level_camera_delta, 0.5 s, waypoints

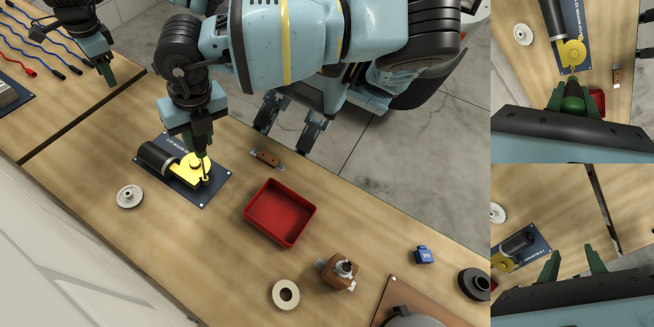R -330 469 544, -1 100 0, -64 -1 77, 46. L -80 447 329, -1 100 0, 87 1 49, 29. Base. Camera 1494, 3 85 53, 100 -3 0

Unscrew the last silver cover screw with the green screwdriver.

R500500499 L500496500500576500471 B500500500
